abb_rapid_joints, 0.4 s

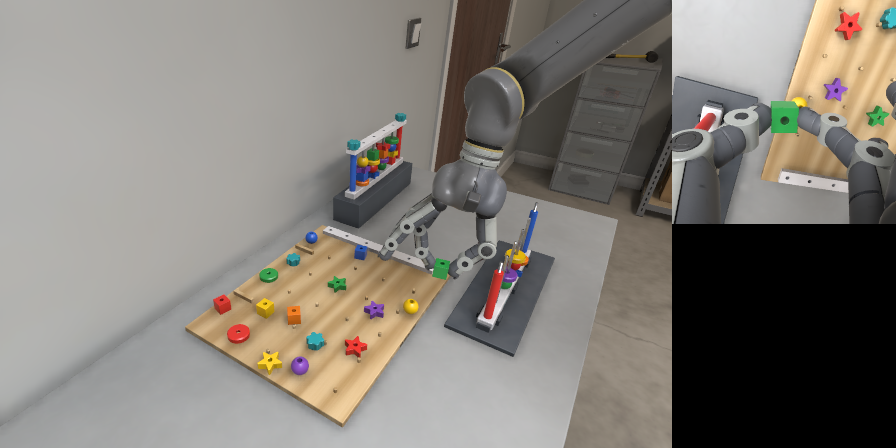R joints 34 30 23 109 -8 47 -40, 583 -79 159, 11 22 -97, 98 15 14, 19, tips 0 -22 176, 30 96 176, 0 20 178, -30 95 176. Torso joints 778. Base. Camera 469 536 595, 40 -76 -52, -88 -47 1
MoveAbsJ [34.5,29.7,22.7,109.1,-7.5,47.0,-39.9], vmax, fine, tool0;
g_MoveTo 18.7;
Set_thumb [0.0,-21.8,175.6];
Set_index [30.3,95.8,175.6];
Set_middle [0.0,20.1,177.7];
Set_ring [-30.3,94.7,176.0];
Set_torso [778.3];
Set_base [0.0,0.0,0.0];

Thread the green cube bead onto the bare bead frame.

MoveAbsJ [43.6,25.4,20.6,111.8,-5.2,49.6,-45.3], vmax, fine, tool0;
g_MoveTo 3.9;
Set_thumb [0.0,-12.2,172.5];
Set_index [30.3,96.1,175.5];
Set_middle [0.0,6.2,172.8];
Set_ring [-30.3,95.4,176.0];
